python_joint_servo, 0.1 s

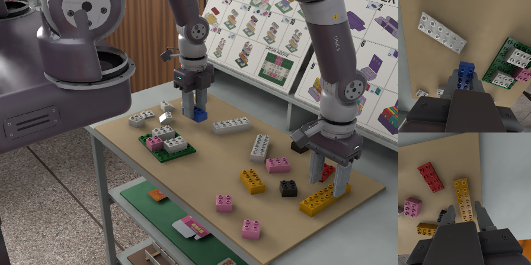R joints 19 64 23 70 1 23 -21, 478 -334 55, 0 1 -100, 2 -100 -1, 48. L joints -14 56 35 70 0 19 -73, 465 88 56, 1 0 -100, -100 -5 -1, 30. Torso joints 830. Base. Camera -222 -811 639, 53 68 -50, 79 -62 -1
right.servo_j([0.336, 1.115, 0.408, 1.218, 0.014, 0.400, -0.370])
right.gripper.move(0.048)
left.servo_j([-0.246, 0.978, 0.607, 1.218, -0.008, 0.326, -1.267])
left.gripper.move(0.030)
torso.move(0.830)
base.move(0.000, 0.000, 0.000)

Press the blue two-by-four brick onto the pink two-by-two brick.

left.servo_j([-0.312, 0.841, 0.704, 1.380, 0.015, 0.212, -1.302])
left.gripper.move(0.021)
